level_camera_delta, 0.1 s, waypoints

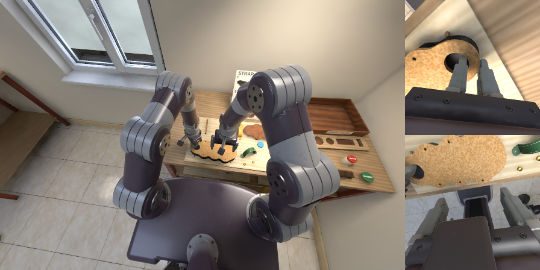R 101 674 327, 0 100 0, 99 0 -14, 94. L -50 792 409, 1 100 0, -61 0 79, 21. Base. Camera 846, 0 86 51, 100 0 0

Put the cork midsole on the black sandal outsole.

R500500500500500500500 L500508500500500500479 B500501500
